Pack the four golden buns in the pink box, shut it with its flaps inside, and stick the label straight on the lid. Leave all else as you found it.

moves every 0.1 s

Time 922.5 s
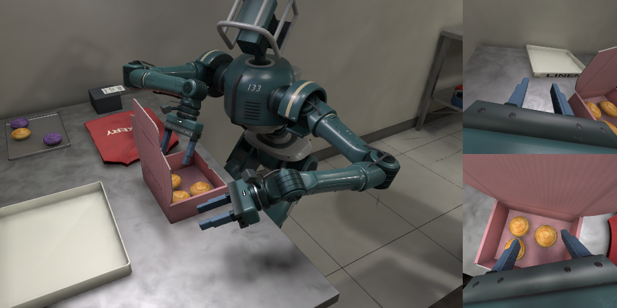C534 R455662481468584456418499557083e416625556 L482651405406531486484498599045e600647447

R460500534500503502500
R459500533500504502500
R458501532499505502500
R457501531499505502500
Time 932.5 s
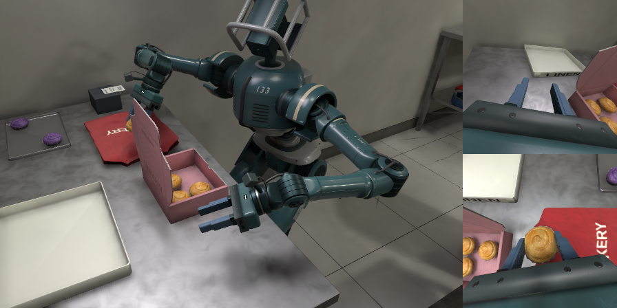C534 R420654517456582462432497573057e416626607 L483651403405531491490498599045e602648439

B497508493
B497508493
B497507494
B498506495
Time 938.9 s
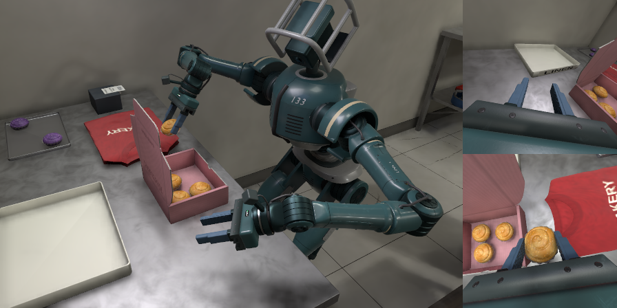C534 R450656513451582471447498585057e460626603 L483651395405531511511498599045e608648405

R521509461500497498500
R523510458501497498500
R524511457501497498500
R523514459500497498500e498499457
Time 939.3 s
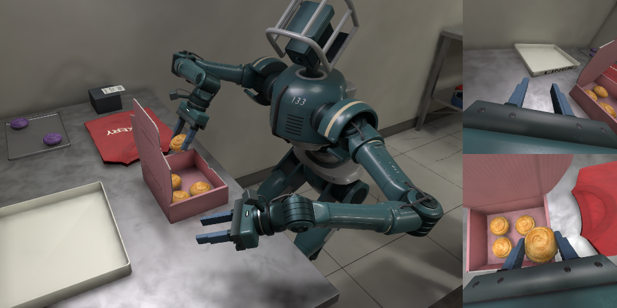C534 R458660497454584471444498583057e456626583 L483651395405531511511498599045e608648405

R520517465499497498500
R512522478
R505528491500499499500
R501531498
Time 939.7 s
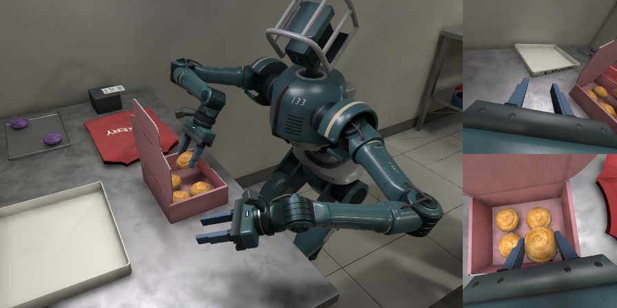C534 R464672487457585469441500581057e456629572 L483650395405531511511498599045e608648405

R500530500
R500527500
R500522501500500500520
R500512500
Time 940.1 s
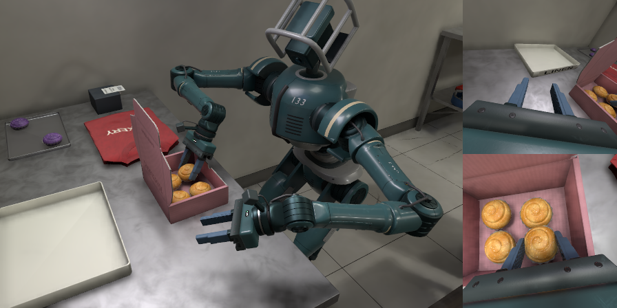C534 R464682487457585469441500581062e456635572 L483650395405531511511498599045e608648405

R500504500
hold
hold
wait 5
R499500500
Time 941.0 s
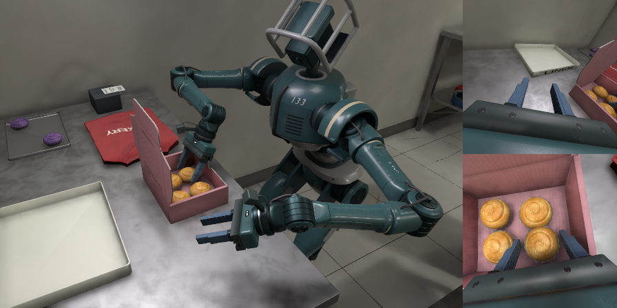C534 R464683487457585469441500581077e456636572 L483651395405531511511498599045e608648405

hold
hold
hold
R499486499 L496497505499503498500
R498471498 L492494511497507495495
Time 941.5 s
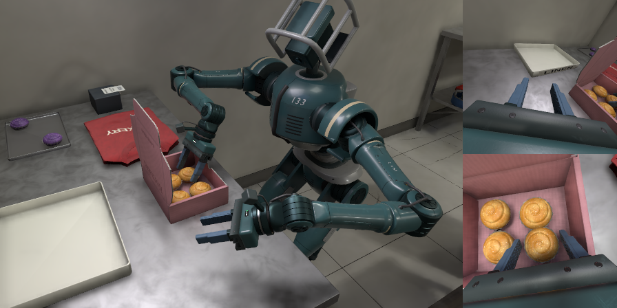C534 R464681487457585469441500581077e456635572 L483650396406532512512498599045e606648405

R496461497 L488490515496511492500
R493461498499498501500e502478503 L487488517495513491500
R488472503498493505500 L486487518494513490500
R483486508497488509463 L487487517493513490500
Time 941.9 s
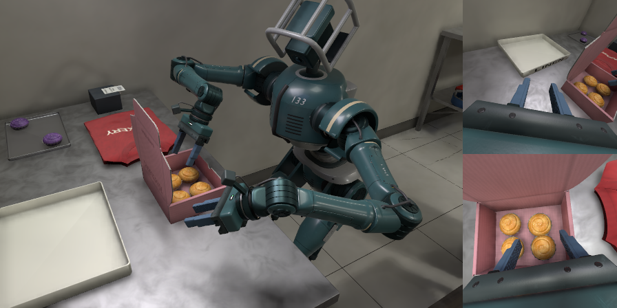C534 R461665486456583466438499578077e456627575 L477645403414545526531503595040e593648403

R482499511497486511500 L489487516493513490500
R483506512497485512500 L491486515493513490500
R484507512497484511500 L493486513492512490500
R485506513498484509500 L494487512491512491500
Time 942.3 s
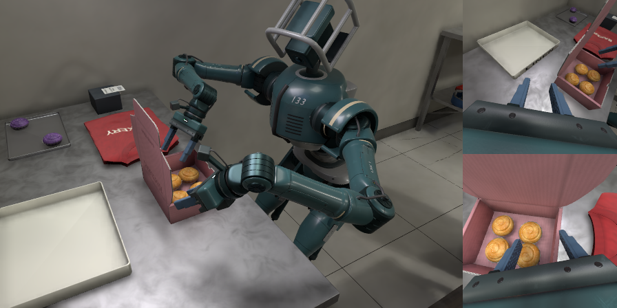C534 R453666492452574452422490562071e456631590 L473639410428560536550508586040e577642403

R485504513499483507500 L498489511491512490500
R484501513499482506500 L501491511492511489500
R484498513500481504500 L503492511492511489500
R485495513501481502500e511497530 L505494510491511489500
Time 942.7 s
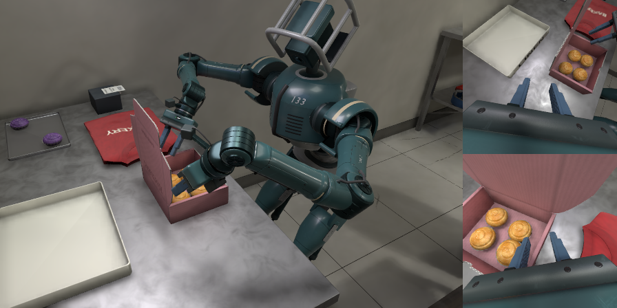C534 R447667497460569440410483540040e460634605 L473635415446574539566509575040e565634406

R486492513502481500500 L507495509491511489500
R487489513503481499500 L508495509492511489500
R487487513503481498500 L507496508492510488500
R487486512503481497500 L504498507492510488500e482478512
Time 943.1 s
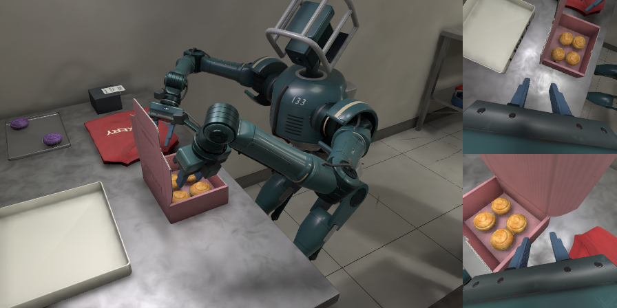C534 R440663503479572435402483513040e463632614 L476634419466587536579506561040e557627410

R487483512504481497500 L494500504492510489500e477475517
R488480512504481497500 L485500500493509490500e470474525
R487478512504481497500 L480501498496506494500e471478525
R487476512504481496500 L481501497498502498500
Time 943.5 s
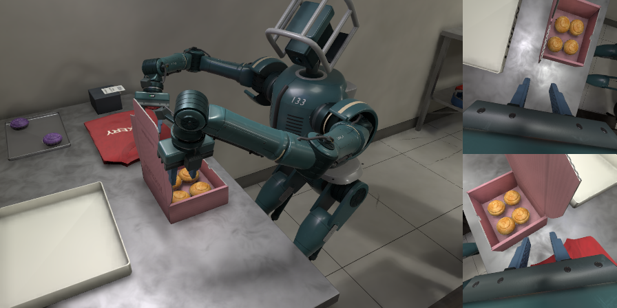C534 R434655509500577437402488485040e462631611 L470634420482594531587500550040e546616420

R486473509505481495500 L488501497
R484473507505482496500 L496501498499500500500
R479477500504484496500
R474482493503486496500 L500500500500500500500
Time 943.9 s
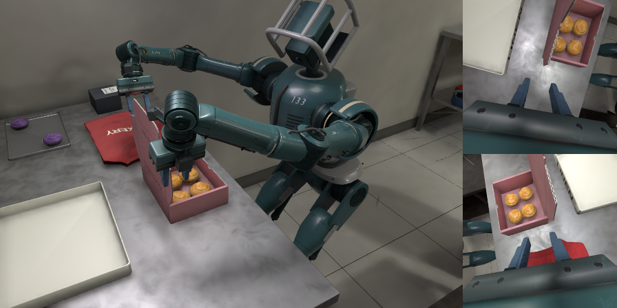C534 R427643512521581445409496459040e458626598 L467635420483594529587500550040e542615423

R475490488503490497500
R479497485
R486501489501499501500
R493502495
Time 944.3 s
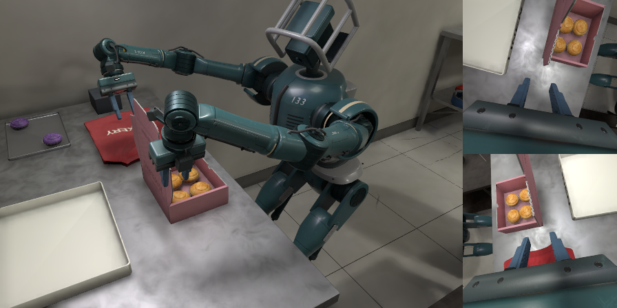C534 R418640506529582450413500450040e457622579 L467635420483594530587500550040e542615423

hold
R499501500500501500500
R499500501500501500494 L500500500500500500494
R502501496 L497502506
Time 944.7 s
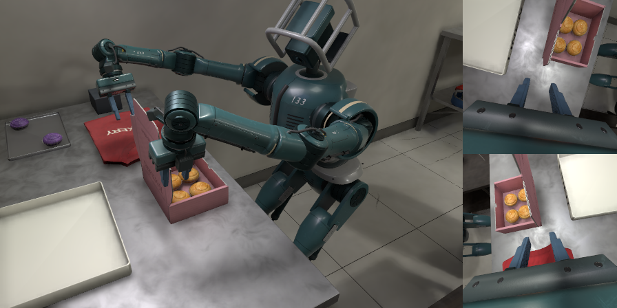C534 R418641506528582450413500451034e457622578 L467635420483594530587500550037e542615423

R506502488500500500490 L493504515500500500487
R509503482 L488507524
R511504479 L485510528
R511504481 L486511526500501500500
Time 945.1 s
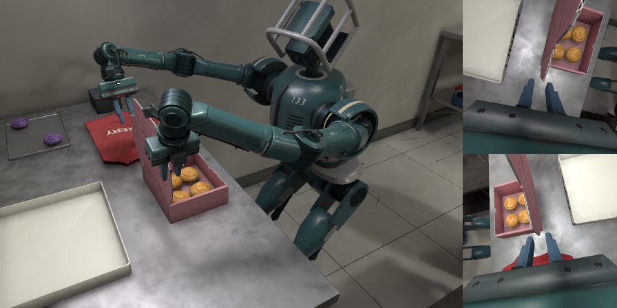C534 R421642499528582450413500450024e457623576 L463637429483594530587500550024e540617424

R508504485 L489510520
R504502491 L494506511
R502501496 L498503504
hold
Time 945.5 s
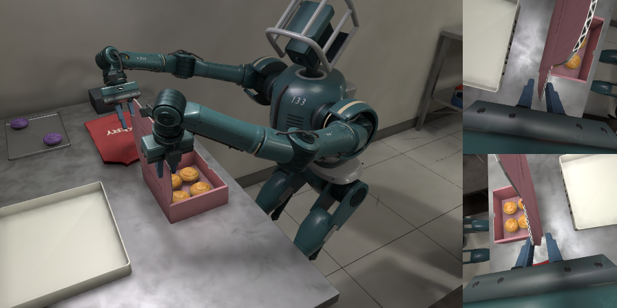C534 R424643495528582450413500451024e457623574 L460640435483594530587500549024e538618425

R501500500500500500476 L500500500500500500476
hold
hold
hold
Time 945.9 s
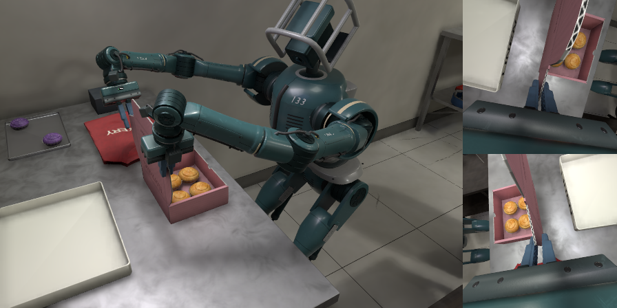C534 R424643495528582450413500451006e457623575 L460640435483594530587500549004e538618425

hold
hold
hold
hold
R502500502500508500500 L502500501500492501500
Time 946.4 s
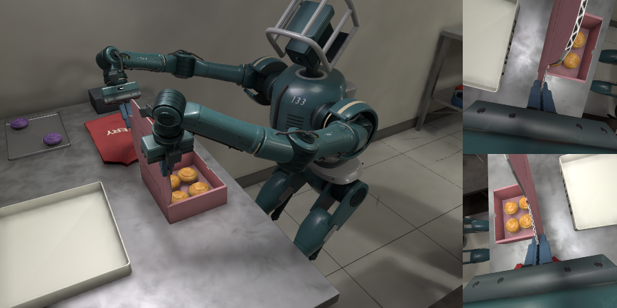C534 R424643495527582450412499452002e457623575 L460640435483594530586499550002e538618425

R505500503500516500500 L504501503499485502500
R507500504500518500500 L505501504499482503500
R508501504500518500500 L505501505499482503500
R509501503500518501500e504496528 L505502505499482504500
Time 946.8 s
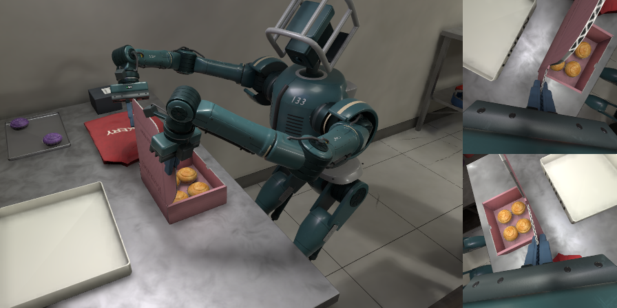C534 R426643496513581443404497473002e457624588 L462640436475594524573502569002e544620420

R509501503500518501500 L505502505499482504500
R509501502500518500500 L505502506499482504500
R509502502500518500500 L505502506499482505500
R510502502500518501500 L505503506499483505500
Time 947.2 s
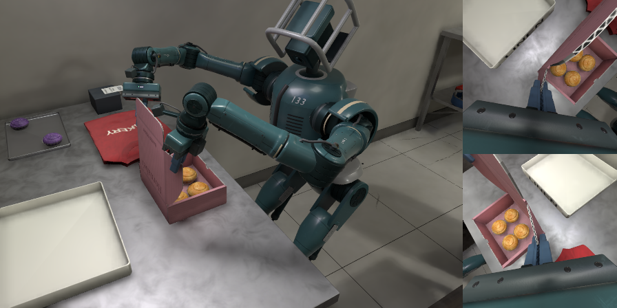C534 R431643497492579439400493503002e459623598 L465640439465593514549506587002e551620415

R510503501500518501500 L504503507499483505500
R509503501499518500500 L504503507499482505500
R509503500498518500500 L504503507499482506500
R509503500498518500500 L503503507499483506500
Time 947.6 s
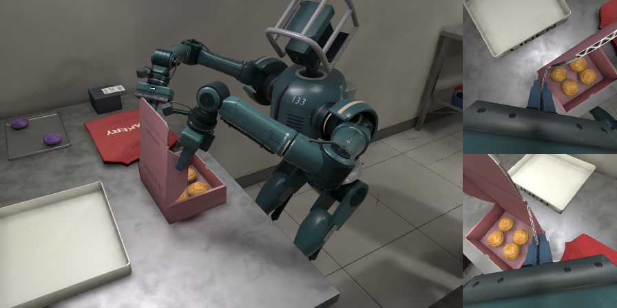C534 R435644498473575440405490530002e461621603 L468641442457590503523508597002e555620413

R510503500498518500500 L503503507499483506500
R510504499497518500500 L503503508499483507500e505495499
R509504499496518501500 L503503508499483507500
R509504498496518501500e500491492 L503503508500483507500
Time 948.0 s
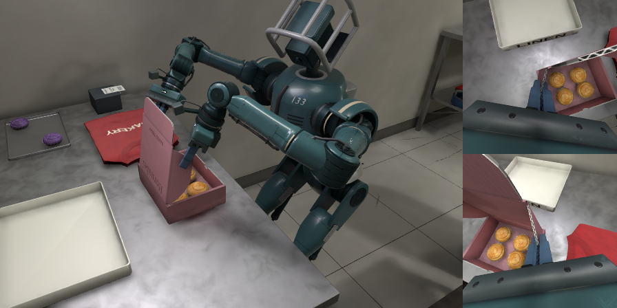C534 R439645497455570444417490554002e462618603 L470642446450586491497508600002e557619412

R509504498496517500500e500489489 L503503508500483507500
R509504498496517500500e498492486 L502503508500483507500
R508504498495517501500 L502503508500483507500
R508504497495517501500 L502503508500483508500
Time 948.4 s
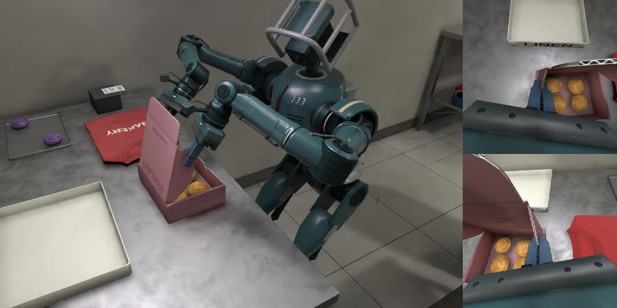C534 R443647497440564451433494574002e461615598 L471644449446582479470505595002e556618413

R508504497494517501500 L502503508500483508500
R508504497494518501500 L501503508501483508500
R508505497493516502500 L502504508500485509500
R509509501493510507500 L506507507497490512500
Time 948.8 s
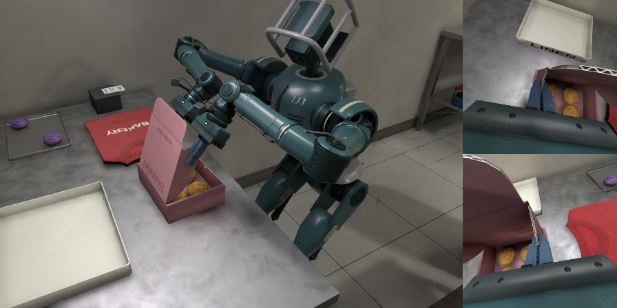C534 R446649495427556460453502588002e460614589 L473646452443576468449498586002e553617415

R510512505493504512500 L510511508493496514500
R510514507493501515500e498508492 L512513508490500515500
R510515507494499516500 L512514507489503515500e505506496
R508514506496498515500 L511513505489504513500
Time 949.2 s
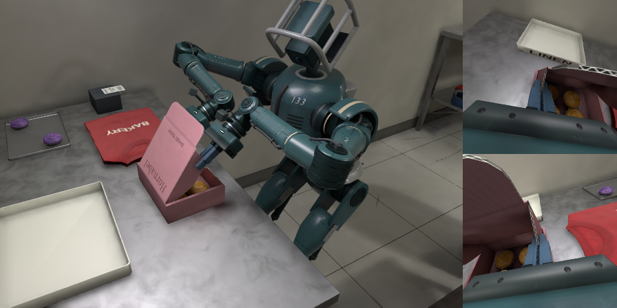C534 R451654498418533454452502587002e458618586 L478652455428557459450499586002e555620413

R506513504498497513500e498502492 L509512504490504510500
R504511503499497511500e504483486 L507510503492503508500
R502505502e506479487 L504506502495502505500
R501501501501500502500e503490494
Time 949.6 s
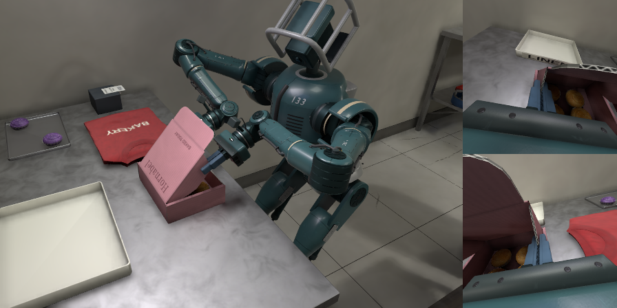C534 R453658500416521450448499586002e459614582 L480655456422545457453502588002e556623412

Re501497498
hold
hold
L499499500499500500516
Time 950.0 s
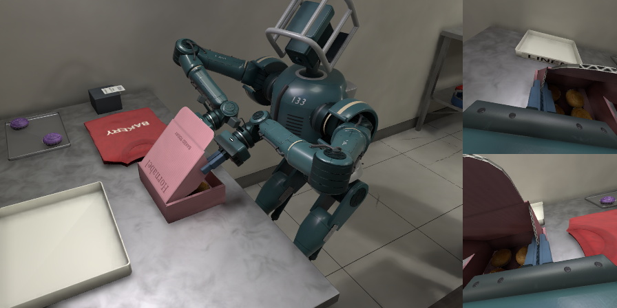C534 R453658500416521450448499586002e459614582 L480655456422545457453502588002e556623412

hold
L500499500
hold
hold
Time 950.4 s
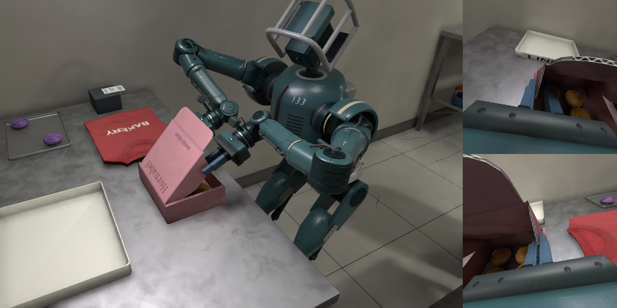C534 R453658500416522450448498585002e459614582 L480655456422545457453503588018e555623412

hold
L501503501501500499500
L506511503504499494500
L512519506506499489500
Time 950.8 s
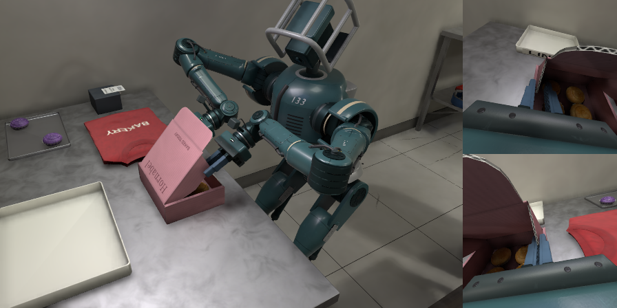C534 R453658500416522450448498586002e459614582 L482658457425551458452502588018e555624412

L515521507506500488500
L514518504506499489500
L509510495504494494500
L506503486502491497500e503497499
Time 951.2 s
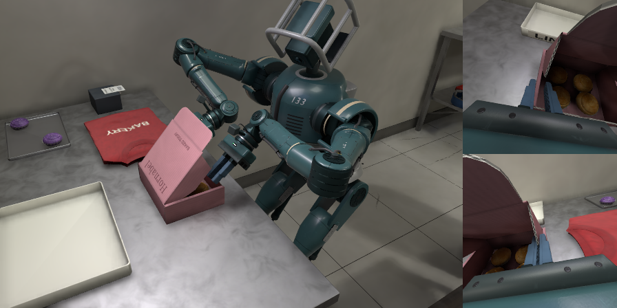C534 R453658500416522450448498586002e459614582 L487664457434563459448502586018e555625411

L507500481501493498500
L510498480502498497500
L511498488503507495500
L510498497503515494500
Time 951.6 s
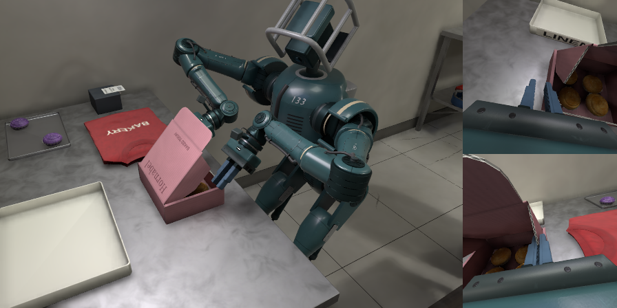C534 R453658500416522450448498586002e459614582 L491663451437568463451502587018e564625408

L510498502503517495500
L510499503503517495540
L509498503504518495540
L508497504504518495540
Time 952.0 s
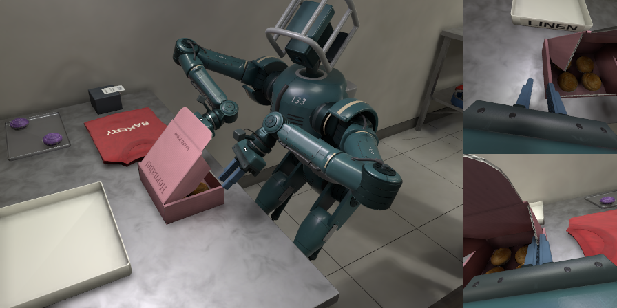C534 R453658500416522450448498586002e459614582 L496662452434574484476500597032e579627404

L507495505504517495540
L505493506504517495540
L502490506504518496540
L499487507505518498540
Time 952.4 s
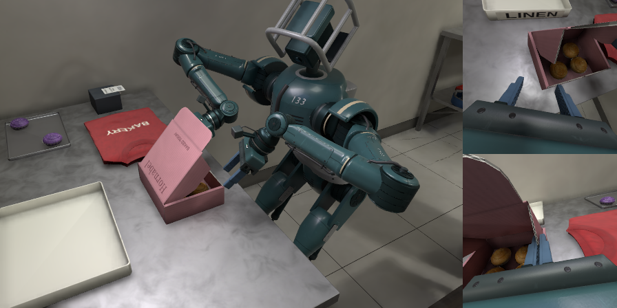C534 R453658500416522450448498586002e459614582 L497658455437577506503494600068e588628403

L495482509506517499534
L491477511506517499500
L485471513507517501500e489493501
L480467515508516502500
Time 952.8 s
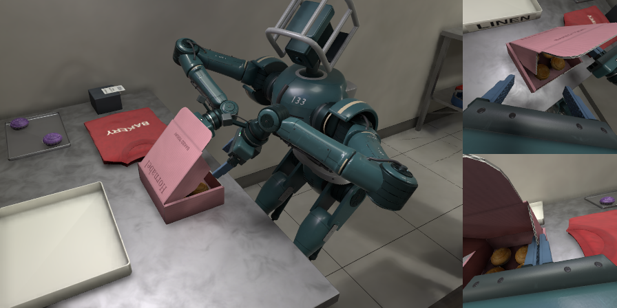C534 R453658500416522450448498586002e459614582 L492646460441575530528484595098e587627403

L475463516509515503500
L472462517510514504500
L470465517509514504500
L470471517508515504500
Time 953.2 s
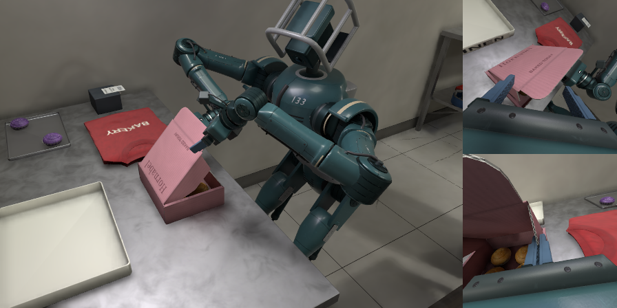C534 R453658500416522450448498586002e459614582 L480630467446566552549474583098e573624405

L471478516508516503500
L472485514507517503500
L472493513505518503500
L472501515503517502500
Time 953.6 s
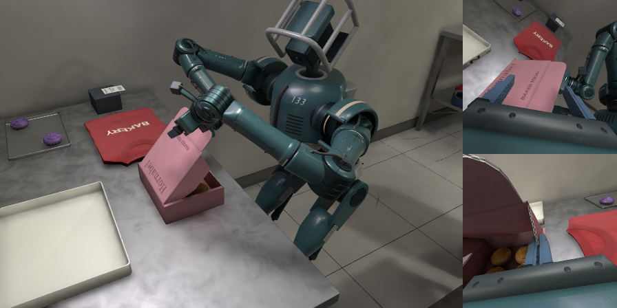C534 R453658500416522450448498586002e459614582 L468625473460558571570469565098e556626411

L470506520503516502500
L468507526503515502500
L471508530501510501500
L478507527500505501500
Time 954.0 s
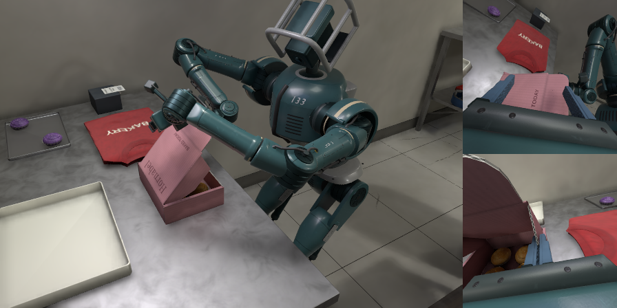C534 R453658500416522450448498586002e459614582 L455628485473555579581469550098e538628422

L489504514
hold
L500500500
L500500500
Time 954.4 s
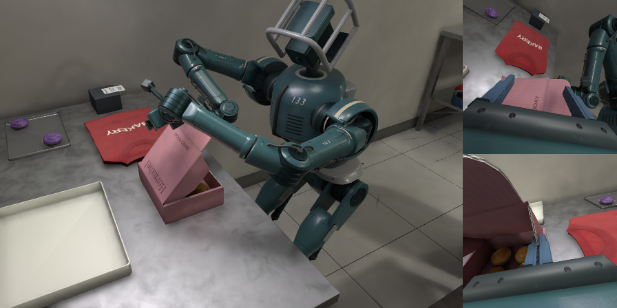C534 R453658500416522450449498586002e459614582 L453629487473555579581469549098e535628425

L502501501
L507503506500502500500
L512506510500504499500
L513509510
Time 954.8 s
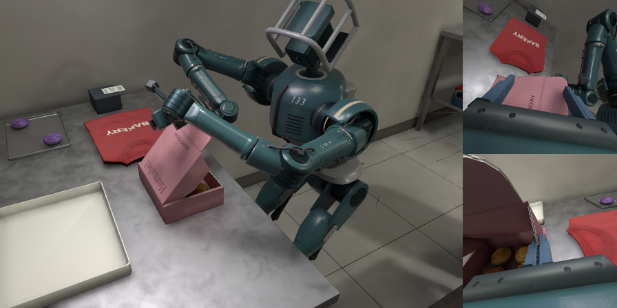C534 R453658500416521450449498586002e459614582 L457630490476555580583469547098e536629424

L511511507498502499500
L508514505493502498500
L505516503489503496500
L502517501487504495500
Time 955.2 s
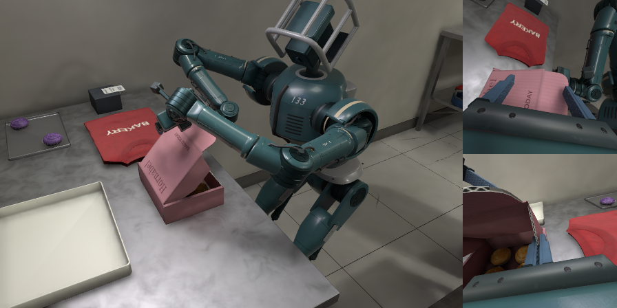C534 R453658500416521450448498586002e459614582 L460636492481564575583470547097e536629424

L500518500486505495500e490486513
L498518499486504494500e488485516
L495517497487503494500
L493516496489503496500
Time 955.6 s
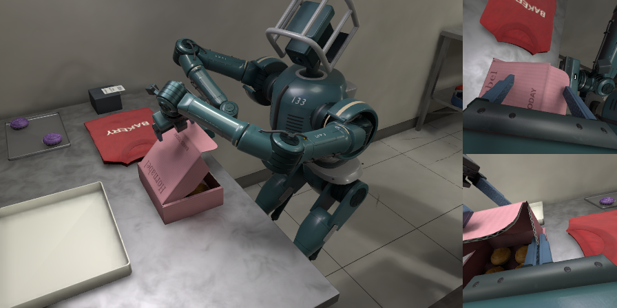C534 R453658500416521450449498586002e459614582 L459642492492577563584471546099e531623431

R500499500 L492514495492502498500
L492513495
L492511494
L492510495
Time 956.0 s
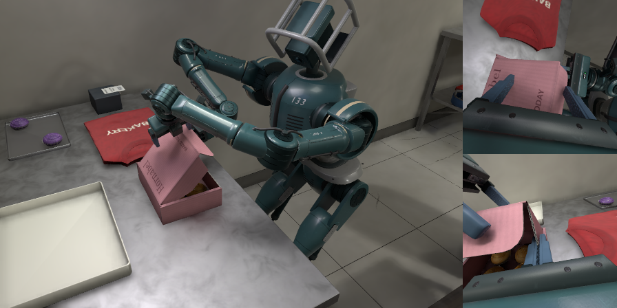C534 R452658500416522451449497586002e459614582 L457646491494580560584471546099e528623434

L492509495498499500500
L492509495499500499500
L493508495
L495505496500499500500
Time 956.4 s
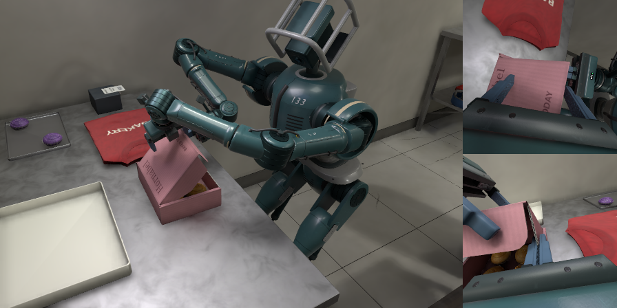C534 R452658500416522451449497586002e459614581 L454649489496580560584470546099e527624436

hold
hold
L497504499500502499500
L497506500501504497500
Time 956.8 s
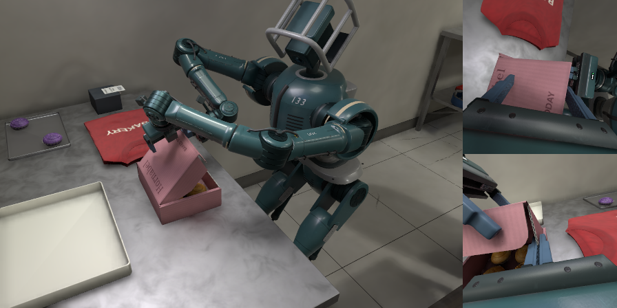C534 R452658500415522451449497586002e459614581 L454650489499579561584468544098e526625437

L499508501502503496500
R502500500499499500512 L501509501502501496500
hold
R502500501
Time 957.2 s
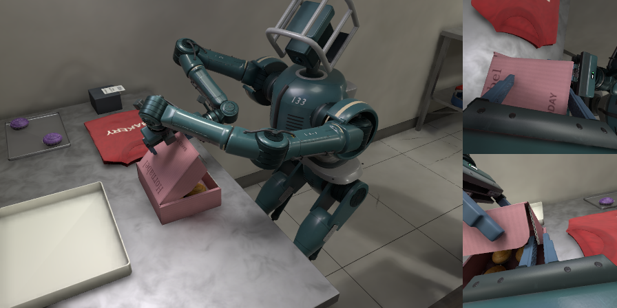C534 R453658500416521450449498586014e459614581 L454652490503578563583463541098e524626440

hold
L499504500500500499500
hold
R500502500
R503509501503500496500
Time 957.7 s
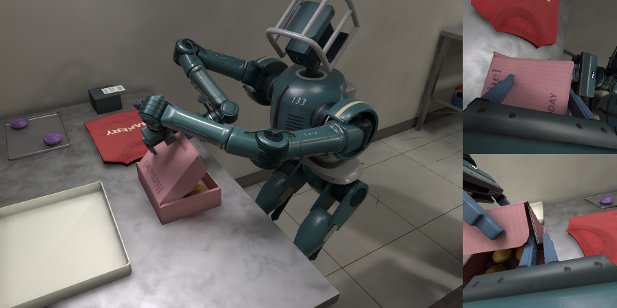C534 R453658500416522450449498586014e459614582 L454652490503578563583463541098e524627440

R505517503505500492500
R507520505506500490500
R507519507506501490500e500502501
R499513510504505494500
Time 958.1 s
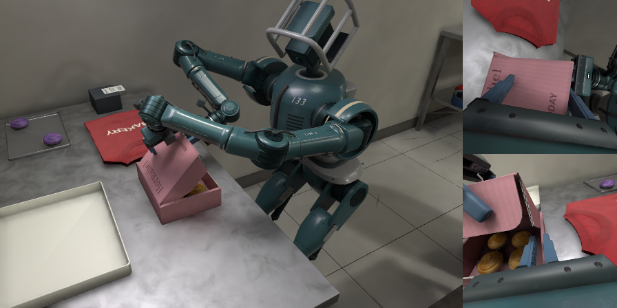C534 R456666503419537454450498586014e459615582 L454652490503578563583463541098e524627440

R488505514502509498500
R478501522502512499500e501499512
R473498530505511500500e504494523
R470496536510505501500e508493540 L501506500498499502500
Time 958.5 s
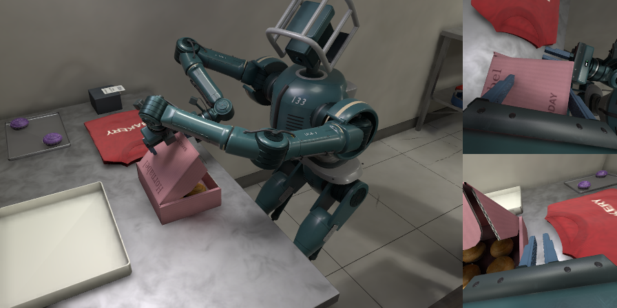C534 R446666513414540469463492593014e459615588 L454652490503578563583464541098e524626440

R469495540514500500522e513494554 L503509501497500505500
R470494542515496499500 L503511502497500506500
R471494542516493500500e522516567 L503511502496500506496
R472495543516492501500e526528565 L504511502496500507500
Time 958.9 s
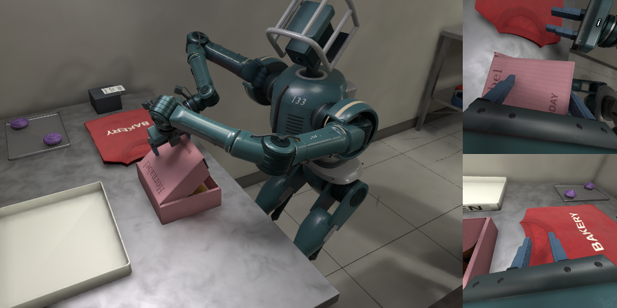C534 R433664532415546474458471586036e467616614 L456655491494581558586475544096e527627434

R473496545516492503500e530534557 L505510502496500507500
R475495546516492505500e534535551 L505510502496500507500
R476496547516492506500e538534547 L504511502496501508500
R477497548514492507500e541535540 L504512502496501507500
